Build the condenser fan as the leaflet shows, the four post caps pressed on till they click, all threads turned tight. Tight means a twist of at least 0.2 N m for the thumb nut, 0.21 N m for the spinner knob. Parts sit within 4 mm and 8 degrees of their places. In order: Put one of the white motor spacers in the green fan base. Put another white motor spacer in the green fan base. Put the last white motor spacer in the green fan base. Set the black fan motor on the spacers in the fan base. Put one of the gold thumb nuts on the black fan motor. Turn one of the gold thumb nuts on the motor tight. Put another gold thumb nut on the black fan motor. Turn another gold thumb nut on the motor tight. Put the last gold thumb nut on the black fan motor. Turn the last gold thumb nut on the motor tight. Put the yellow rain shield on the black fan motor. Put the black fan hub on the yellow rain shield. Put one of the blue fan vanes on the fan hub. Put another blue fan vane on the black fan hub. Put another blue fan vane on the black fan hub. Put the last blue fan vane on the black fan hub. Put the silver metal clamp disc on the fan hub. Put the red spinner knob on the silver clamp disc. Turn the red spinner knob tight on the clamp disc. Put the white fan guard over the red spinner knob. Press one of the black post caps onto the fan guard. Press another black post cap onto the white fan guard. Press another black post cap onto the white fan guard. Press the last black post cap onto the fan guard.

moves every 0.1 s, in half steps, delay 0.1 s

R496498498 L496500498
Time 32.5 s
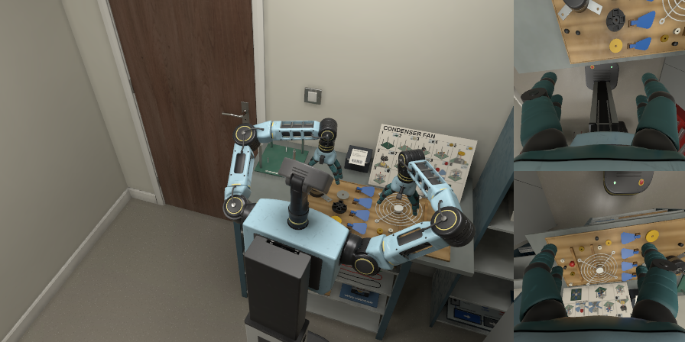C543 R621789508500600500411500547112t519434631i519566631m481566631r481434631e627729431 L555785547500600500589500453112t519566631i519434631m481434631r481566631e480742555

R498498499
R503496497501496498500
R515492495502490496500
R527486492502484494500e496498490 L498498499
R541482489503476493500e493496484
R554476483502468490500e490494481
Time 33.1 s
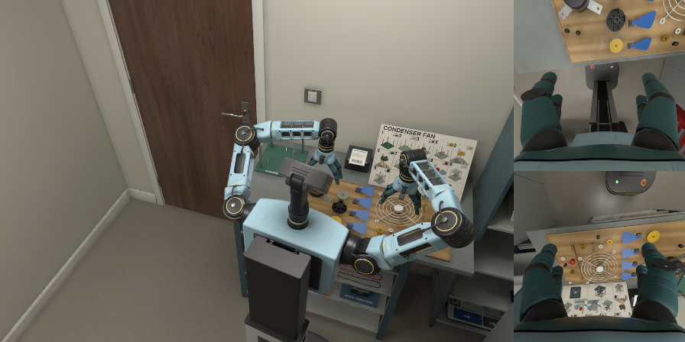C543 R624787507502600501409501541112t519434631i519566631m481566631r481434631e626729430 L555785547500600500589500454112t519566631i519434631m481434631r481566631e480742555

R566470477503460488500e491496475
R578464467502454486500e489498469
R588460458500446485500e488498465
R599456448499440482500e486500460
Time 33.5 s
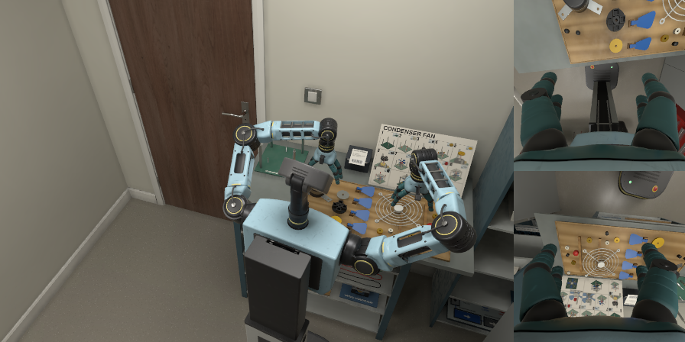C543 R635783504507600504402506519112t519434631i519566631m481566631r481434631e625730424 L556785547500600500589500454112t519566631i519434631m481434631r481566631e480742555

R604454435495434481500e485502457
R608452421491430479500e484504455
R611454409489426480500e483508452
R610456394486424481500e484512450
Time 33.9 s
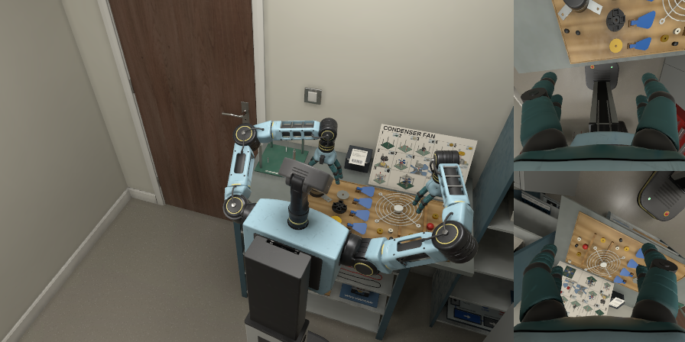C543 R653775493515599506403515482112t519434631i519566631m481566631r481434631e623731416 L556785547500600500589500454112t519566631i519434631m481434631r481566631e480742555

R607460382483422484500e484516448
R602466367478418485500e484518448
R595476357476416486500e484522448
R585486349474414489500e484528448
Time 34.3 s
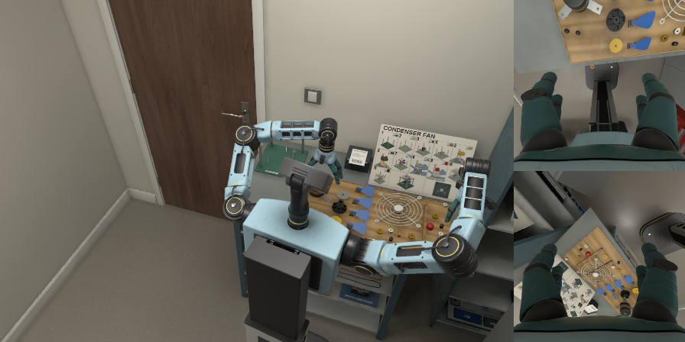C543 R671769474520598506423519440112t519434631i519566631m481566631r481434631e620734407 L556785547500600500589500454112t519566631i519434631m481434631r481566631e480742555

R574498345474414494500e485532451
R562508342475414498500e487534453
R553518344475414503500
R540528348476416505500
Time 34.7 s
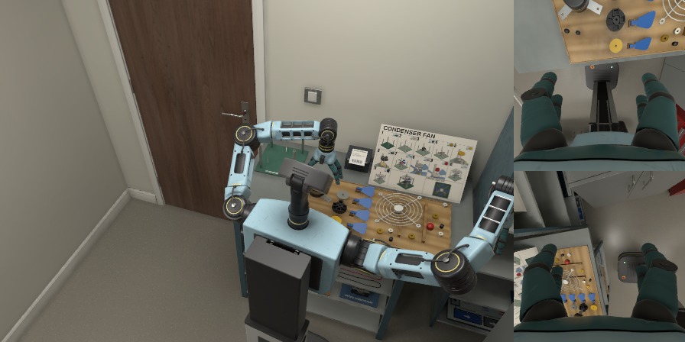C543 R684769449521598504462512408112t519434631i519566631m481566631r481434631e618741398 L556785547500600500589500454112t519566631i519434631m481434631r481566631e480742555

R531538355477416508500
R521544364479418509500
R513548373483420510500e495542470
R504550385487426512500e498542473
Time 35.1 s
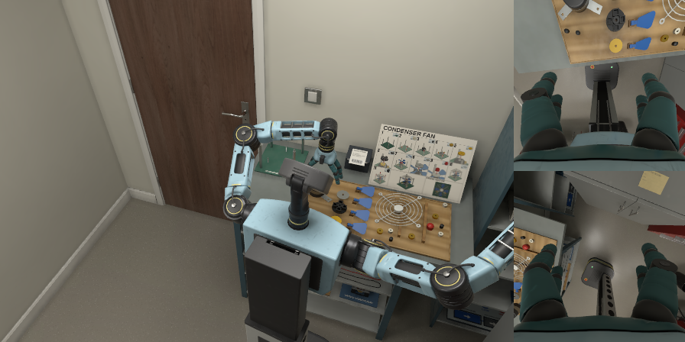C543 R690776426515599501508500400112t519434631i519566631m481566631r481434631e616747392 L556785547500600500589500454112t519566631i519434631m481434631r481566631e480742555

R498552398490430513500e498540478
R495552412490436513500e500536483
R492548423493442512500e502534486
R492542436495448513500e502528490
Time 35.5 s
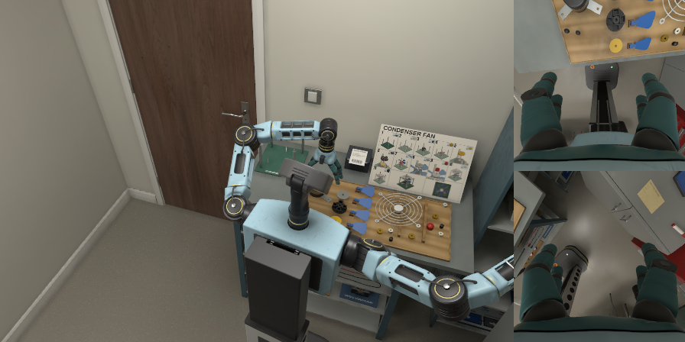C543 R690784409507600501546497411112t519434631i519566631m481566631r481434631e616753388 L556785547500600500589500454112t519566631i519434631m481434631r481566631e480743555

R491536449497456512500e505526493
R491530459498466510500
R491522470498476506500
R492514482498484504500
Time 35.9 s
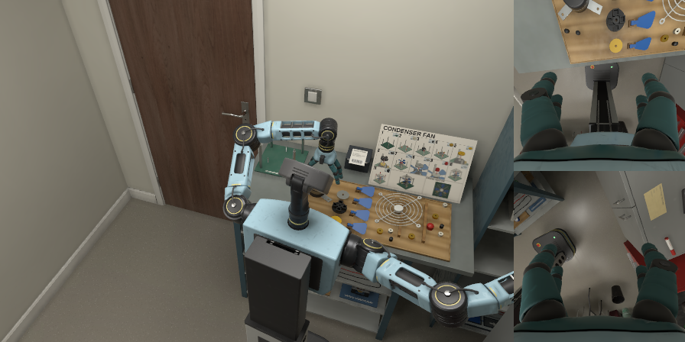C543 R689791401501600500567500425112t519434631i519566631m481566631r481434631e616757387 L556785547500600500589500454112t519566631i519434631m481434631r481566631e480742555

hold
hold
hold
hold
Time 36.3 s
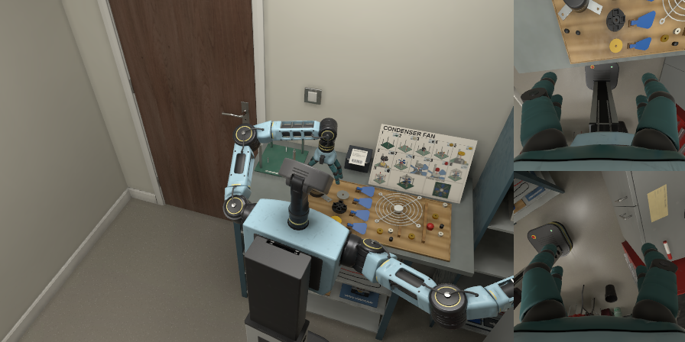C543 R689792399500600500570500429112t519434631i519566631m481566631r481434631e616757387 L556785547500600500589500454112t519566631i519434631m481434631r481566631e480742555

hold
hold
R494496498
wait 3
R506512496t500506500i500494500m500494500r500506500 L467500506
R518528492t500512500i500488500m500488500r500512500e511496511 L434500514
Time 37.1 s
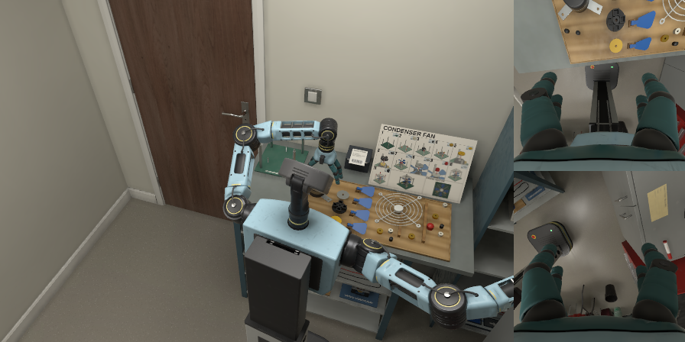C543 R689792399500600500570500429112t519434631i519566631m481566631r481434631e616757387 L555785547500600500589500454112t519566631i519434631m481434631r481566631e479742555

R533550488501500498500t500512500e522504515 L376498529
R541562484t500511500i500489500m500489500r500511500e530510521 L327498542
R541562484t500511500i500489500m500489500r500511500 L285498551
R534552486t500511500i500489500m500489500r500511500 L261500556
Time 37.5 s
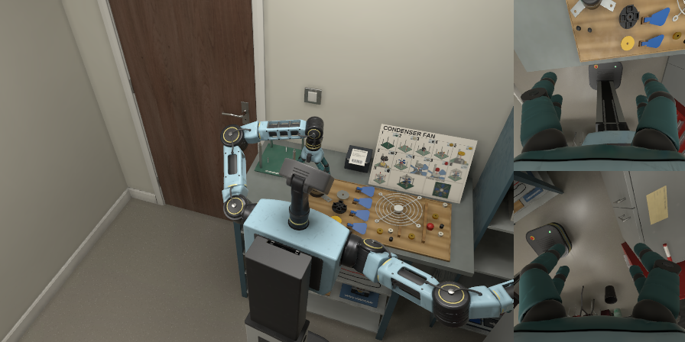C543 R695800397499600501570501429089t519448631i519553631m481553631r481447631e620758390 L536784552501600500589499454112t519566631i519434631m481434631r481566631e455747556

R521534491t500511500i500489500m500489500r500511500 L260500553
Rt500511500i500489500m500489500r500511500 L274500550
R503506497t500511500i500489500m500489500r500511500 L317500540
Rt500511500i500489500m500489500r500511500 L365500529
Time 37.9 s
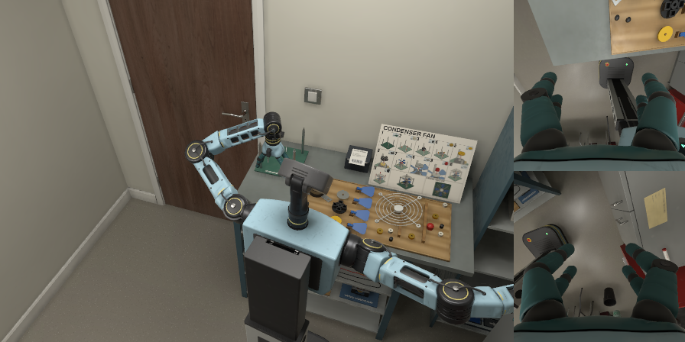C543 R698806396500600501570501429063t519462631i519541632m481541632r481459632e623760392 L498784561502600500588498453112t519566631i519434631m481434631r481566631e426761545

Rt500512500i500489500m500489500r500512500 L420502517
Rt500507500i500488500m500488500r500512500 L460500508
Rt500506500i500495500m500495500r500505500
Rt500504499i500494499m500494499r500506499
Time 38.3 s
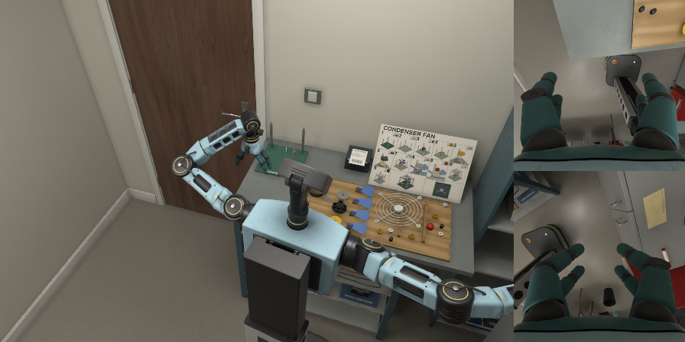C543 R698806396500600500570500429039t519474632i519528632m481528632r481472632e623760392 L485784564501600500589499454112t519566631i519434631m481434631r481566631e421765540

Rt500504499i500495499m500495499r500505499
Rt500508498i500488497m500488497r500513497
Rt500502499i500496499m500497499r500503499
Rt500499500i500500501m500500501r500499500
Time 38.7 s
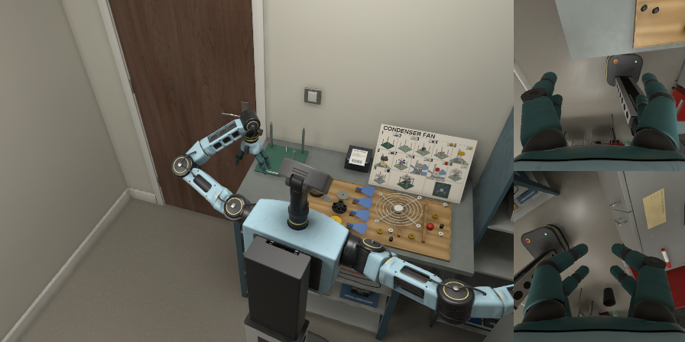C543 R699806396500600500570500429025t519480630i519521630m481521630r481480630e623760392 L484784564500600500589500454112t519566631i519434631m481434631r481566631e421765540

Rt500496501i500504501r500496501 L496500500
Ri500503501
Rm500501500
L496500498
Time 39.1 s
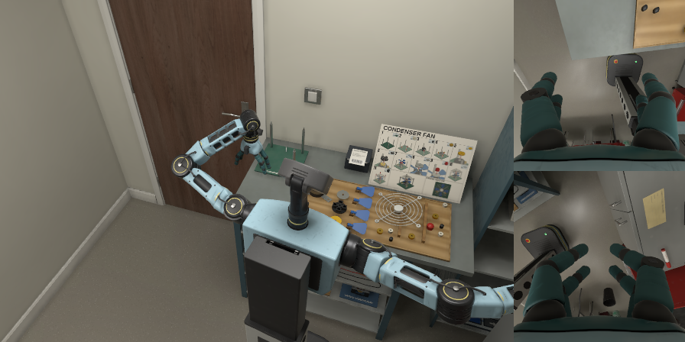C543 R699806396500600500570500429030t519477631i519523631m481523631r481478631e623760392 L484784565500600500589500454112t519566631i519434631m481434631r481566631e421765540

hold
hold
B501502504
B506506514
B512512529
